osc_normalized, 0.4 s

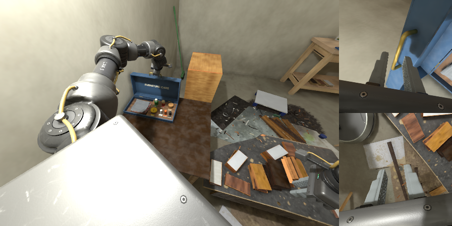R 452 -231 293, 0 -1 -100, 100 0 0, 29. L 628 701 291, 35 60 -72, -67 -38 -64, 25. Head 44 50. Camera 106 54 765, 46 45 -77, 69 -72 0

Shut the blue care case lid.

[0.000, 0.000, 0.000, 0.000, 0.000, 0.000, 0.47, 0.007, 0.009, -0.014, 0.000, 0.000, 0.000, 0.55, 0.000, 0.000]
